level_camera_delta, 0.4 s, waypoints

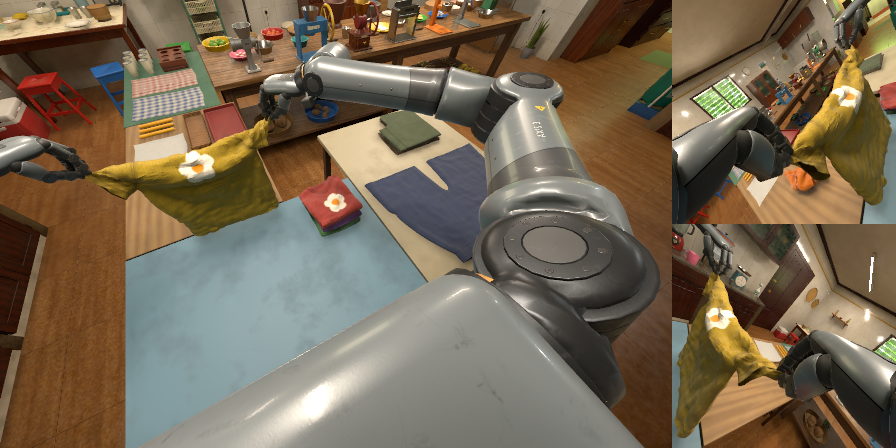R -173 355 589, -35 93 13, -87 -37 32, 0, tips 16 50 119, 25 59 125, 6 53 123, -13 51 121. L -582 360 376, 11 93 35, -24 37 -90, 0, tips 16 -45 121, 24 -54 124, 6 -57 124, -13 -51 121. Base. Camera 747, 0 83 55, 100 0 0

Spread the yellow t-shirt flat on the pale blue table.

R499513503500500500500t505520489i498481492m500495497r500500500 L499513502500500501500t505476488i499517492m500509496r500500500 B500500500
